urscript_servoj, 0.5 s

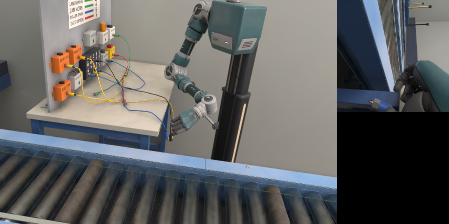R joints 18 12 -87 95 -47 -85 40, 384 70 813, 57 -51 -65, 76 62 18, 15, tips 17 26 107, 17 68 108, 6 43 74, -10 40 66, -21 39 60. Torso joints 804. Base. Camera 1139 989 1486, -56 -71 -43, -81 58 9
servoj([0.3149, 0.2165, -1.5259, 1.6613, -0.8287, -1.4871, 0.6990])
rq_move(215)
set_thumb([0.017, 0.026, 0.107])
set_index([0.017, 0.068, 0.108])
set_middle([0.006, 0.043, 0.074])
set_ring([-0.010, 0.040, 0.066])
set_little([-0.021, 0.039, 0.060])
set_torso([0.804])
set_base([0.000, 0.000, 0.0000])

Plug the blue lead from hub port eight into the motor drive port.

servoj([0.3297, 0.2578, -1.5026, 1.6352, -0.7993, -1.4233, 0.7242])
rq_move(216)
set_middle([0.006, 0.043, 0.075])
